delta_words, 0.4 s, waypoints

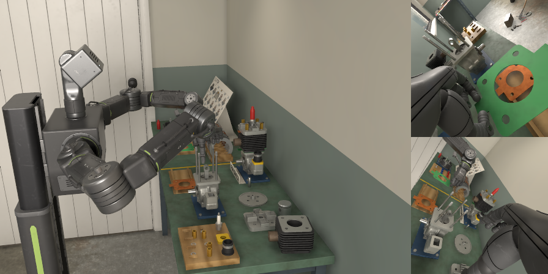R -3 468 1191, 6 97 25, 23 -26 94, 81, tips 13 -10 103, 18 89 104, 3 90 105, -11 90 102, -24 88 86. L -53 642 1660, 0 100 1, -17 -1 99, 8, tips 14 -24 90, 15 -53 91, 5 -37 58, -8 -34 51, -18 -34 46. Base. Camera 776, -1 34 94, 100 2 0

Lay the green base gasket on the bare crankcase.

R right 2 up 5 near 1 tipaway 3 ccw 2 tipright 1 L right 52 up 87 near 122 tipaway 1 close 2t500499499i500503499m500500500r500501500l500500500 B500500500
